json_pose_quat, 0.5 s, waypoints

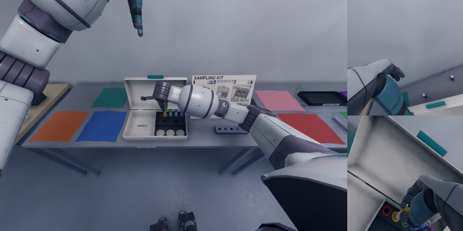R 673 -85 109, -1 -3 -100, 97 -24 0, 8, tips 21 42 153, 30 69 154, 6 72 154. L 785 -22 530, -1 0 -100, -100 0 1, 119, tips 22 14 152, 30 -130 154, 6 -130 154. Base. Head -14 50. Camera 130 -19 673, 62 -15 -77, -24 -97 0
{"right": {"position": [0.673, -0.085, 0.109], "rotation": [0.008, 0.788, 0.616, -0.014], "gripper": 0.008, "thumb": [0.021, 0.042, 0.153], "index": [0.030, 0.069, 0.154], "middle": [0.006, 0.072, 0.154]}, "left": {"position": [0.785, -0.022, 0.530], "rotation": [0.001, 0.706, -0.708, -0.002], "gripper": 0.119, "thumb": [0.022, 0.014, 0.152], "index": [0.030, -0.130, 0.154], "middle": [0.006, -0.130, 0.154]}, "base": [0.000, 0.000, 0.000], "head": [-0.244, 0.873]}

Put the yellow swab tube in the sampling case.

{"right": {"position": [0.673, -0.085, 0.099], "gripper": 0.000, "thumb": [0.022, 0.052, 0.150], "index": [0.030, 0.064, 0.152], "middle": [0.006, 0.067, 0.152]}, "head": [-0.245, 0.873]}
